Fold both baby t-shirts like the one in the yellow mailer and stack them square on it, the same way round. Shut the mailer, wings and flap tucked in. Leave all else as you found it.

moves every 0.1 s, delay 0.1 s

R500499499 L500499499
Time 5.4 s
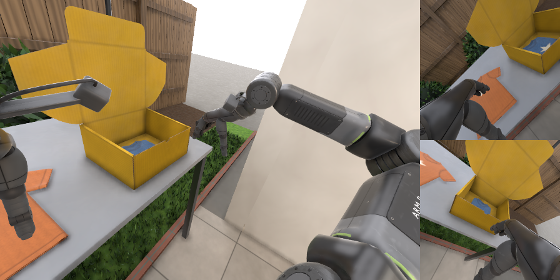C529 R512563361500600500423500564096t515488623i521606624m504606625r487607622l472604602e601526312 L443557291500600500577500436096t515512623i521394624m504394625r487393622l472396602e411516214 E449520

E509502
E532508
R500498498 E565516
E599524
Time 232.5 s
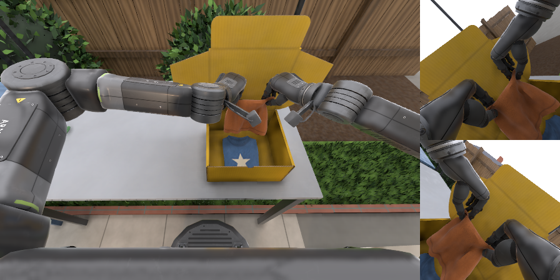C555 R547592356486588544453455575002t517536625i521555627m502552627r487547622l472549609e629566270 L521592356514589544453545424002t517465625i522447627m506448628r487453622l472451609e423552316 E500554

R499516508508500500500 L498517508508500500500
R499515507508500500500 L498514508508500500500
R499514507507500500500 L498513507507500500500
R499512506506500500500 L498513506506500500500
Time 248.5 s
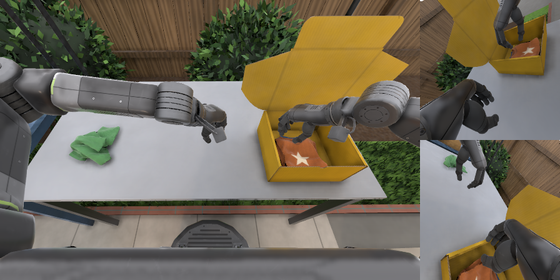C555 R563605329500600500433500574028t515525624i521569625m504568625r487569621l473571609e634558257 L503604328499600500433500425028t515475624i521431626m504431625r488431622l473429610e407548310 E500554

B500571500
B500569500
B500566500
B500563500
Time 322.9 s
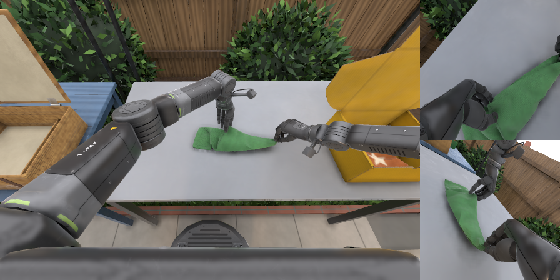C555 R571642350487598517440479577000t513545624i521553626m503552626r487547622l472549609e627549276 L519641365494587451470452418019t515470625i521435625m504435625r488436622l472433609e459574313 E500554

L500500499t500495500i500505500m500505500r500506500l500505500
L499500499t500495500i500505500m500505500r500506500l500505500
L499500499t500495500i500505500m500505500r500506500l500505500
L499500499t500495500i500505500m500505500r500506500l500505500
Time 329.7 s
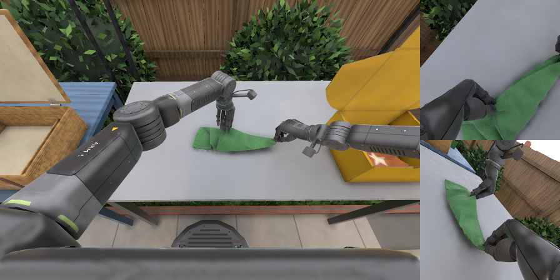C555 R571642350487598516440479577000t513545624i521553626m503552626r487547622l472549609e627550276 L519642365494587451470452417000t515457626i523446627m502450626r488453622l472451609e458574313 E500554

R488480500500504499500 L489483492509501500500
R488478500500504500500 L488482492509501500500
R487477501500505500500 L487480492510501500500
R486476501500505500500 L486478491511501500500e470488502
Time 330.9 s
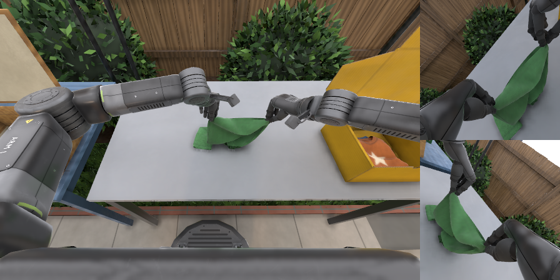C555 R555611353491598517455481587000t513545624i521553626m503552626r487547622l472549609e628547275 L501614357498600496465495406000t515457625i523446627m502450626r488453622l472451609e416564312 E500554

R486477500500503499500 L482475491508501497500e475489490
R486479500500503499500 L483476492507501497500
R487479500499503500500 L483477493507501497500
R488482499499502500500 L484479493506501497500
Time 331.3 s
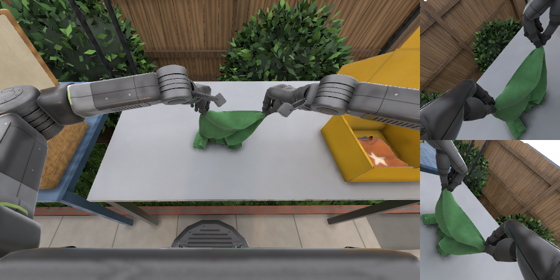C555 R549602353493598517460482590000t514545624i521553626m503552626r487547622l472549609e626544279 L494603354503600508464509407000t515457625i523446627m502450626r488453622l472451609e406561308 E500554

R489483499500502500500 L485480494506500498500
R493489499 L491487496
L497495497501500500500
L500499499
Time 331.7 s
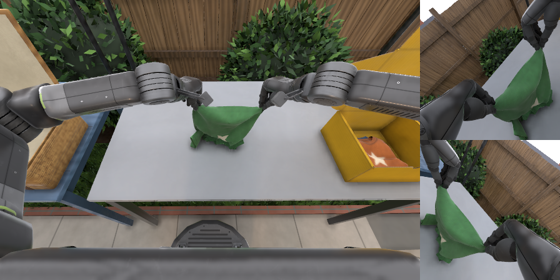C555 R545596353493598516462482591000t514545624i521553626m503552626r487547622l472549609e625542281 L488596352506598516464517408000t515457625i523446627m502450626r488453622l472451609e399559304 E500554

R500499499
hold
hold
hold
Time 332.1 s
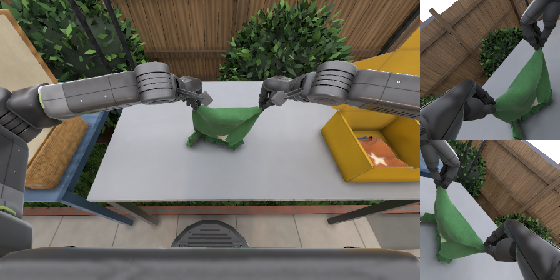C555 R545596353493598516462482591000t514545624i521553626m503552626r487547622l472549609e624542281 L488596352506599516464517408000t515457625i523446627m502450626r488453622l472451609e399559304 E500554

hold
hold
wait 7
R498491501501501500500 L497491501501500499500
R496483503502501500500 L494483503502500499500
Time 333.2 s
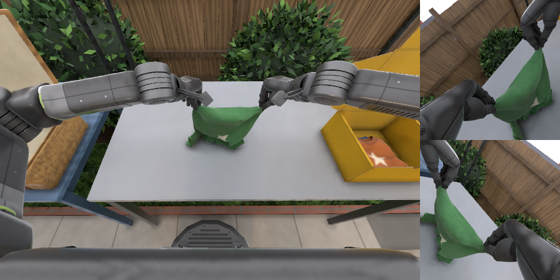C555 R545596353493598516462482591000t514545624i521553626m503552626r487547622l472549609e624542281 L488596352506599516464517408000t515457625i523446627m502450626r488453622l472451609e399559304 E500554

R494478504502500501500 L492478504503500499500
R494477504502500501500 L492477504503500499500
R494475504503500501500 L493475505503500498500e494487497
R493473505504500501500e497488502 L492473506503500498500
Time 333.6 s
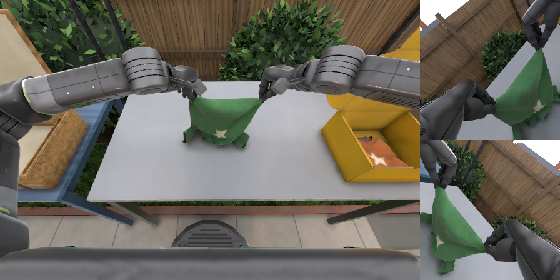C555 R543587355492598519463479591000t514545624i521553626m503552626r487547622l472549609e624539282 L486587355508598520464521409000t515457625i523446627m502450626r488453622l472451609e397556303 E500554

R493472506503500501500 L491472505503500499500
R493470506503500501500 L491470506504500499500
R492469506504500501500 L490470506504500499500
R492467507504500502500 L490468507504500498500
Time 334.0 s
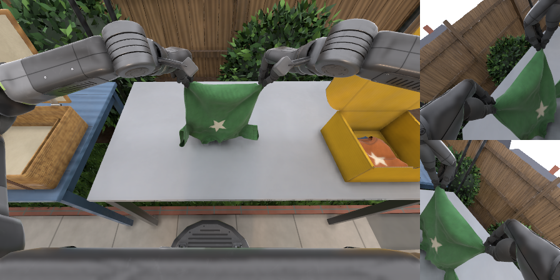C555 R541577358490597523464475590000t514545624i521553626m503552626r487547622l472549609e622535283 L483577357509597524464526410000t515457625i523446627m502450626r488453622l472451609e394550302 E500554

R493469506504500502500 L491468506503500498500
R493470506504500501500 L491469506503500499500
R493471505504500501500 L491471506504500499500
R494472505503500501500e494488503 L491473505504500499500
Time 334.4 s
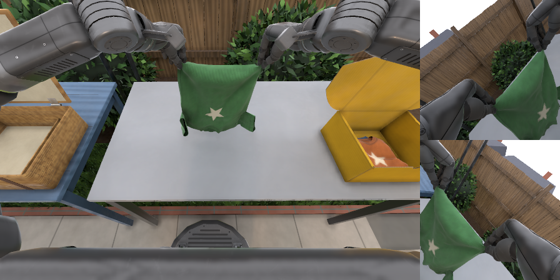C555 R537562361488595529464468588000t514545624i521553626m503552626r487547622l472549609e620531285 L479562361511595529465531412000t515457625i523446627m502450626r488453622l472451609e392546300 E500554

R494474505503500501500e494489503 L492475505503500498500
R494477505503500501500e494490503 L493477504503500499500
R495479504503500502500 L494479504502500499500
R496481503 L494480503502500499500
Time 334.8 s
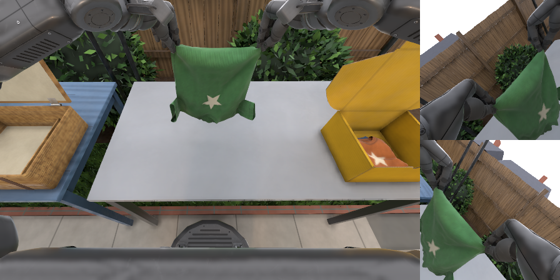C555 R535552364487593533465464586000t514545624i521553626m503552626r487547622l472549609e618526286 L476552364513593533465536413000t515457625i523446627m502450626r488453622l472451609e391542299 E500554

R498487501 L497488501
R499495500501500500500 L499495500
hold
hold
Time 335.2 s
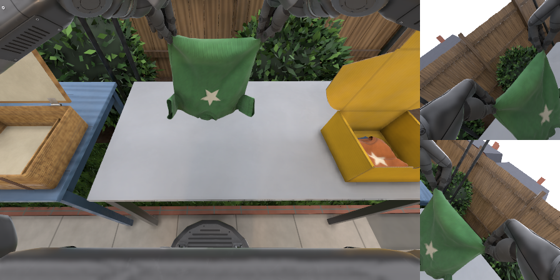C555 R534548365486593535465462586000t513545624i521553626m503552626r487547622l472549609e617525287 L475548365514593534466537414000t515457625i523446627m502450626r488453622l472451609e391541298 E500554

hold
hold
R501499498
hold
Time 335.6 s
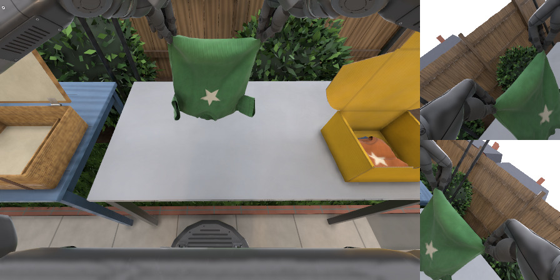C555 R534548365486593535465462586000t513545624i521553626m503552626r487547622l472549609e617525286 L475548365514593534466537414000t515457625i523446627m502450626r488453622l472451609e391541298 E500554

hold
hold
hold
hold
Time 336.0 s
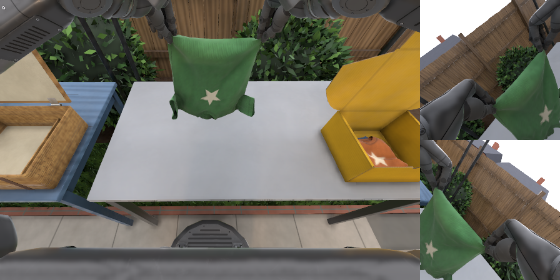C555 R534548365485593535465462586000t513545624i521553626m503552626r487547622l472549609e617525286 L475549365514593534466537414000t515457625i523446627m502450626r488453622l472451609e391541298 E500554

hold
hold
hold
hold
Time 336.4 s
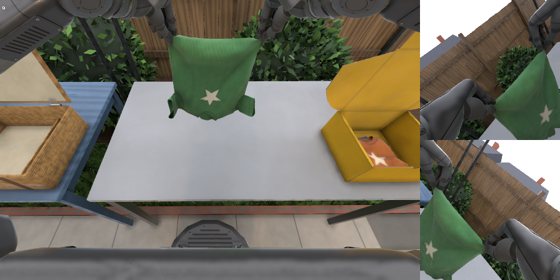C555 R534548365486593535465462586000t513545624i521553626m503552626r487547622l472549609e617525286 L475549365514593534466537414000t515457625i523446627m502450626r488453622l472451609e391541298 E500554

hold
hold
hold
hold
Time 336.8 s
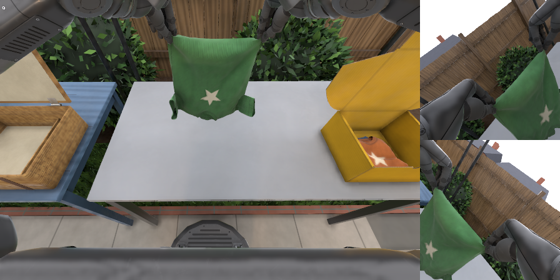C555 R534548365486593535465462586000t513545624i521553626m503552626r487547622l472549609e617525286 L475549365514593534466537414000t515457625i523446627m502450626r488453622l472451609e391541298 E500554

hold
hold
hold
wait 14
R496499506 L495499506501500500500e498498499
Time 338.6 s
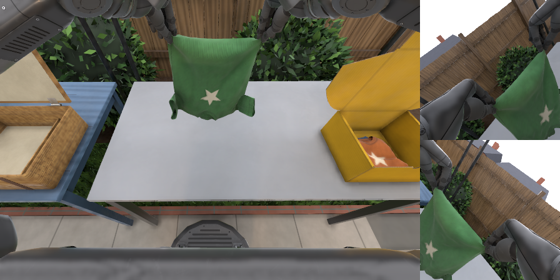C555 R534548365486593535465462586000t513545624i521553626m503552626r487547622l472549609e617525286 L475549365514593534466537414000t515457625i523446627m502450626r488453622l472451609e391541298 E500554

R492500514 L490499513
R490501518501500500500 L488501517501500499500
R489501518 L488502517501500499500
R490501517501500501500 L489502517
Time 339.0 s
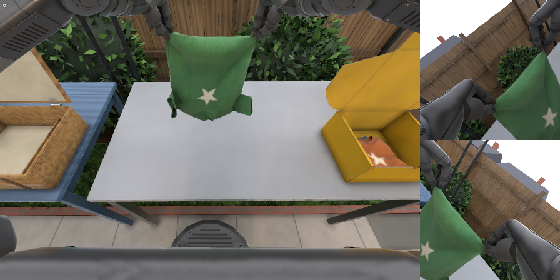C555 R532549369486593535465462586000t514545624i521553626m503552626r487547622l472549609e613525290 L472549369514593535466538414000t515457625i523446627m502450626r488453622l472451609e390541298 E500554

R491502517 L490502517501500500500
R491503517502501501500 L490503517
R490504518e486499512 L490503518502500500500
R490505520502500500500 L489505520502500499500
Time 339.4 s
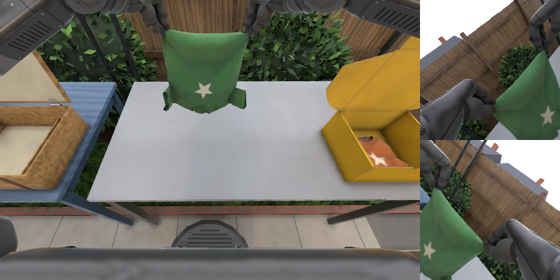C555 R528550377485592536465461585000t514545624i521553626m503552626r487547622l472549609e609525295 L468550377514592536466539414000t515457625i523446627m502450626r488453622l472451609e390543298 E500554

R490505521 L488506520
R490506521 L488506520
R490507521502500501500 L489506521502500500500
R490507521 L489508522
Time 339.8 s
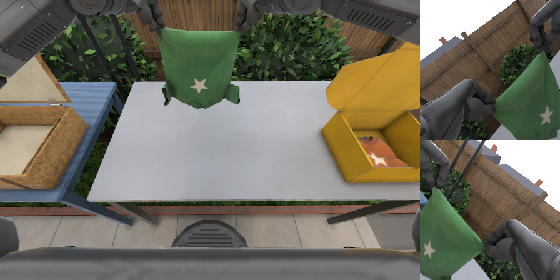C555 R524553386485592537465460585000t513545624i521553626m503552626r487547622l472549609e602526301 L463553385515592537466540415000t515457625i523446627m502450626r488453622l472451609e391545298 E500554

R491508522502500501500 L489509522502500499500e504503504
R490509525502500501500e480507514 L488509525502500499500
R489512528502500501500e477508515 L487510527503499499500
R489513529503500501500e476509515 L488513529503499499500
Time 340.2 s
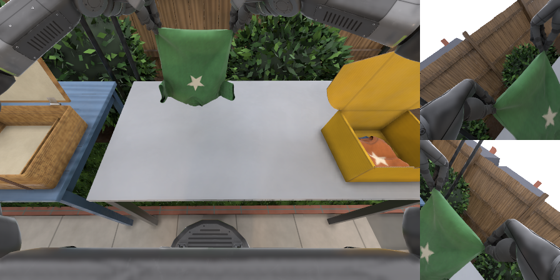C555 R519556396484591539465458584000t513545624i521553626m503552626r487547622l472549609e595529306 L458556395516591539466542416000t515457625i523446627m502450626r488453622l472451609e393546300 E500554

R490519527503501501500 L488518527503500499500
R493519521503501501500 L491518522
R496520512503500501500 L494519514502500499500
R501521500 L500521501502500500500
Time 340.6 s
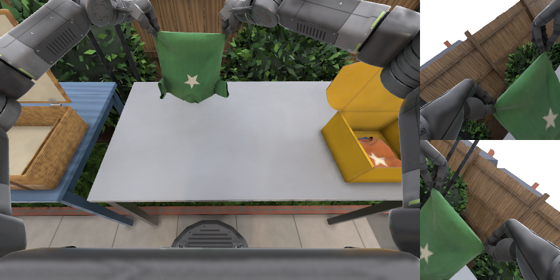C555 R514565409483589542466455583000t513545624i521553626m503552626r487547622l472549609e586534311 L453565408517589542467545417000t515457625i523446627m502450626r488453622l472451609e397550302 E500554

R505523489 L504523490
R509524481 L508524481
R510524478 L510524477
R511522478e520512491 L511522478
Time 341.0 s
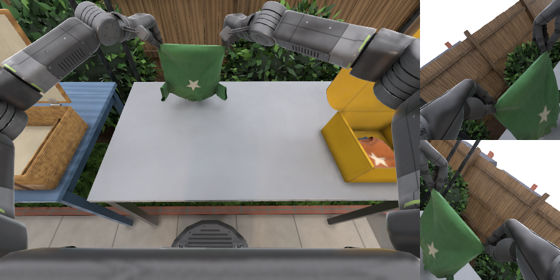C555 R515573407482588544466453582000t513545624i521553626m503552626r487547622l472549609e590541310 L453573407517588543467547418000t515457625i523446627m502450626r488453622l472451609e394556300 E500554

R512520479 L512520479
R514518479 L513518480
R515516480 L515515480
R515514480 L516514479
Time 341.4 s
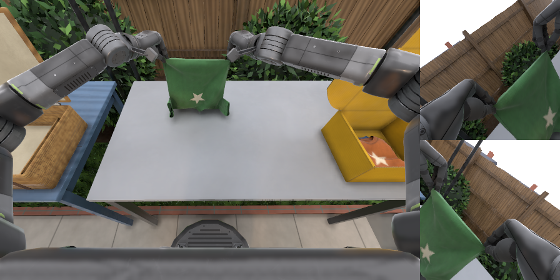C555 R520583398482588544467453581000t513545624i521553626m503552626r487547622l472549609e599545306 L459583398517588544467547418000t515457625i523446627m502450626r488453622l472451609e391561297 E500554

R515514480 L516513480
R515513481 L514513481
R514513482 L514513482
R513513483 L513513483e501508497
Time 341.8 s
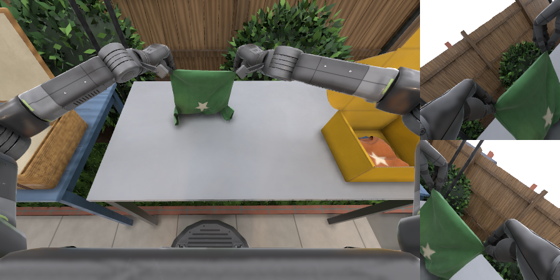C555 R527589390482588544467453581000t513545624i521553626m503552626r487547622l472549609e606550301 L465589390517588543467547418000t515457625i523446627m502450626r488453622l472451609e390567295 E500554

R512512484 L512512484
R512511485 L512512484
R511512485 L511512484
R511511486 L511511485
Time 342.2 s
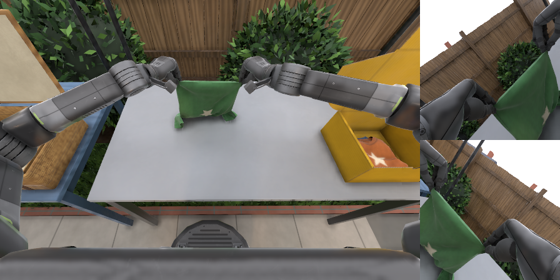C555 R532596384482588544466453581000t513545624i521553626m503552626r487547622l472549609e612555296 L470596383517588543467547418000t515457625i523446627m502450626r488453622l472451609e391571294 E500554

R510511486 L510511486
R510510486 L510511487
R509510487 L509510487
R505505492 L506505491
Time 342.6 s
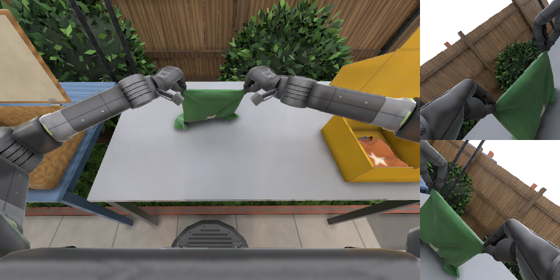C555 R536601378482588544467453582000t513545624i521553626m503552626r487547622l472549609e617558291 L474601378517588543467547418000t515457625i523446627m502450626r488453622l472451609e392576293 E500554

R502501496
R500499499
hold
hold
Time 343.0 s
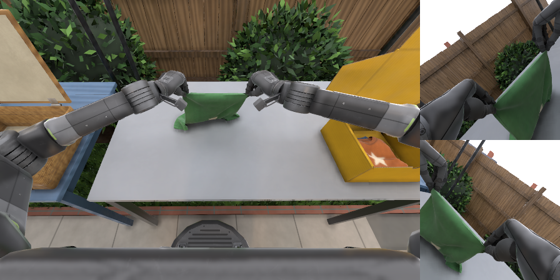C555 R538602376482588544467453582000t513545624i521553626m503552626r487547622l472549609e618559289 L476602376517588543467547418000t515457625i523446627m502450626r488453622l472451609e392577293 E500554

hold
hold
hold
hold
hold
hold
hold
hold
hold
hold
hold
L500499499
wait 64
R500492501500500499500e499491503 L501498500500500499500
R500485503501500498500 L502498501500500498500
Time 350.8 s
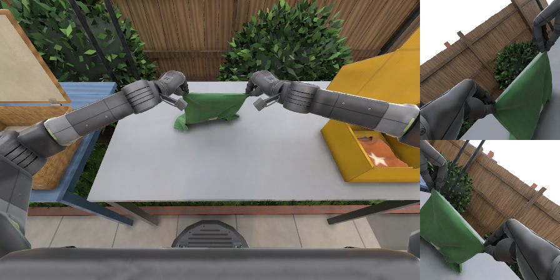C555 R538602376482588544466453582000t513545624i521553626m503552626r487547622l472549609e618559289 L476602376517588543467547418000t515457625i523446627m502450626r488453622l472451609e392577293 E500554

R500480504501500498500 L503497501499500497500
R499479504501500497500 L503497501499500497500
R500477505501500497500 L503496502499500497500
R500476506501500497500 L504496502499500497500
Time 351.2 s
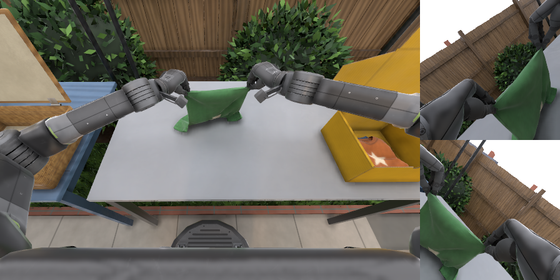C555 R538596378484588544465453581000t513545624i521553626m503552626r487547622l472549609e617553291 L477602376520588542468547417000t515457625i523446627m502450626r488453622l472451609e393577294 E500554

R500476506501500497500 L504496502499500497500
R500477505502500497500 L504497502499500497500
R500479504502501497500 L503497501499500497500
R500482503e498487502 L503497501
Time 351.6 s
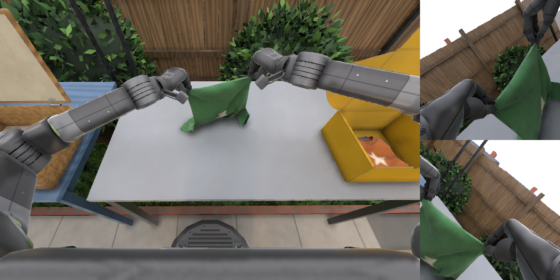C555 R538586381489588546463453580000t513545624i521553626m503552626r487547622l472549609e616548292 L479601378524588541471547416000t515457625i523446627m502450626r488453622l472451609e394577294 E500554

R499489502500500499500 L502498500500500499500e501497502
R500496500
hold
hold
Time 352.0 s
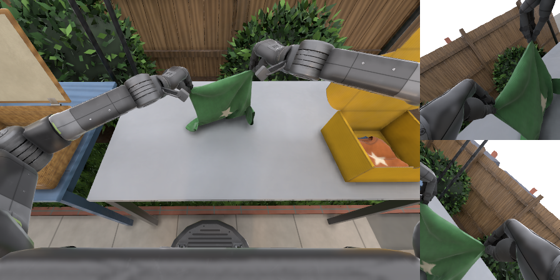C555 R538581382490588547462454580000t513545624i521553626m503552626r487547622l472549609e615544293 L480600378526588540472547416000t515457625i523446627m502450626r488453622l472451609e394577295 E500554

hold
hold
hold
hold
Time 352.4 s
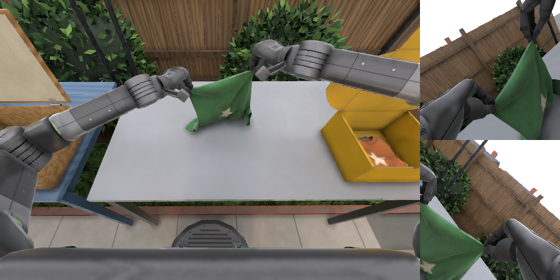C555 R538582382490588547462454580000t513545624i521553626m503552626r487547622l472549609e615544293 L480600378526588540472547416000t515457625i523446627m502450626r488453622l472451609e394577295 E500554

hold
hold
hold
hold
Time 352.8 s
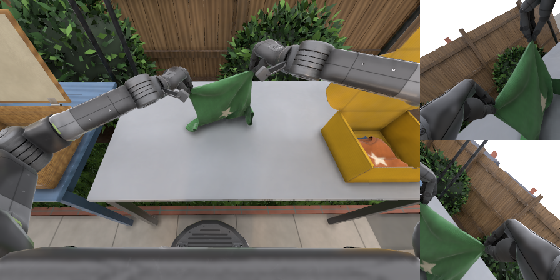C555 R538582382490588547462454580000t513545624i521553626m503552626r487547622l472549609e615544293 L480600378526588540472547416000t515457625i523446627m502450626r488453622l472451609e394577295 E500554

hold
hold
hold
hold
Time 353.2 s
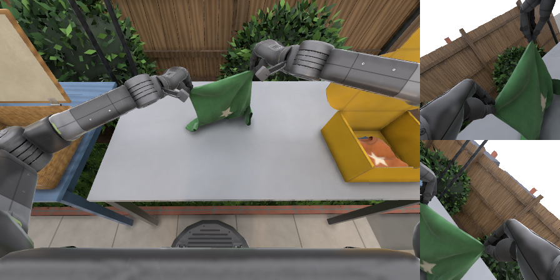C555 R538582382490588547462454580000t513545624i521553626m503552626r487547622l472549609e615544293 L480600378526588540472547416000t515457625i523446627m502450626r488453622l472451609e394577295 E500554

hold
hold
R497500499 L499503496
R495503499 L498507493
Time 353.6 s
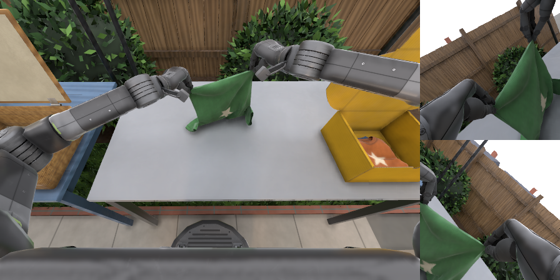C555 R538582382490588547462454580000t513545624i521553626m503552626r487547622l472549609e615544293 L480600378526588540472547416000t515457625i523446627m502450626r488453622l472451609e394577295 E500554

R494506499 L496510491
R494507499 L496509490
R493509498 L495510489
R492511497 L494510489
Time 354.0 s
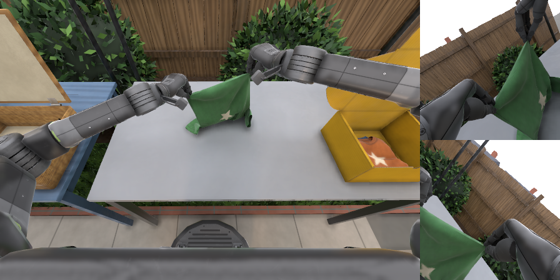C555 R536585382490588546462454580000t513545624i521553626m503552626r487547622l472549609e614545294 L479605375526588540472547416000t515457625i523446627m502450626r488453622l472451609e393579292 E500554

R490515494 L490511488
R489517491500500501500 L487511487501500501500
R487521487500500502500 L482511486501500502500
R486522484500500502500 L481510485
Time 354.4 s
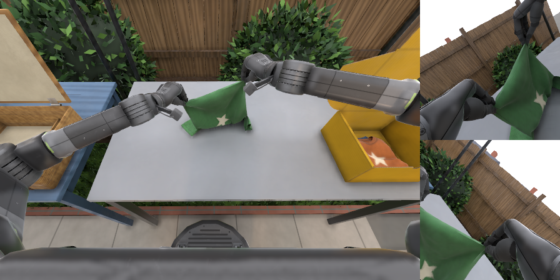C555 R532592380490588546463453580000t513545624i521553626m503552626r487547622l472549609e613550296 L474610370525588541471547417000t515457625i523446627m502450626r488453622l472451609e389582287 E500554

R488524481 L482509485500500502500
R492523480499500502500 L485509485501500502500
R495521480499500503500 L489507486501500503500
R497520480499500503500e504512494 L493506486501500503500
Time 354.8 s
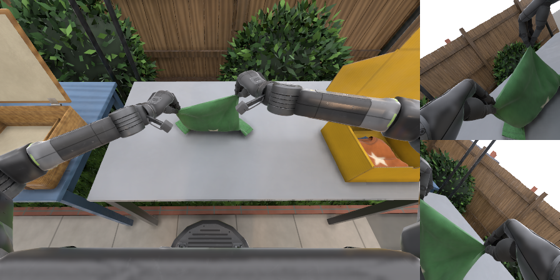C555 R527601373488588546464453581000t513545624i521553626m503552626r487547622l472549609e612558296 L468613365523588542470547417000t515457625i523446627m502450626r488453622l472451609e384582280 E500554

R498518479499500503500 L494505487501500503500
R498517479499500502500 L495504488501500503500
R499516479499500502500 L496503489501500502500
R499513481499500502500 L498502490501500502500
